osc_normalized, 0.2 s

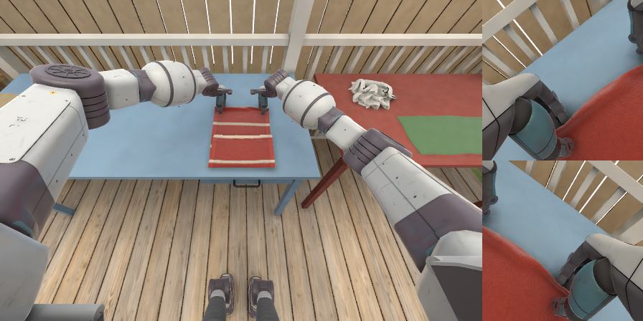R 892 -116 822, -5 1 -100, 100 6 -5, 23, tips 21 35 153, 30 79 155, 6 76 155. L 899 109 821, -4 0 -100, -99 13 4, 27, tips 21 -34 153, 30 -82 154, 6 -81 154. Base. Head 0 58. Camera 132 0 1505, 53 0 -85, 0 -100 0

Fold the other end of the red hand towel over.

[-0.014, 0.000, 0.001, 0.000, 0.000, 0.000, 0.77, 0.000, 0.014, 0.000, 0.000, -0.016, -0.005, 0.000, -0.018, 0.001, -0.014, 0.003, 0.003, 0.000, 0.000, 0.000, 0.64, 0.001, -0.014, -0.001, 0.000, 0.006, 0.002, 0.000, 0.015, 0.000, 0.000, 0.000, 0.000, 0.000, 0.000]
